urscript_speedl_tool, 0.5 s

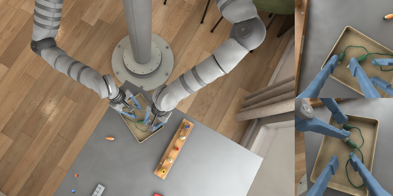R -68 1021 139, 42 87 -28, -55 0 -83, 30. L 6 1015 80, -21 93 -31, -82 0 57, 30. Camera 1826, -1 98 20, 100 1 0

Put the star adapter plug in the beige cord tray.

speedl(in_tool([-0.025, 0.001, -0.098, 0.01, 0.06, 0.01]), a=5) # right
rq_move(194) # right
speedl(in_tool([-0.038, 0.001, -0.092, 0.00, 0.09, 0.00]), a=5) # left
rq_move(193) # left
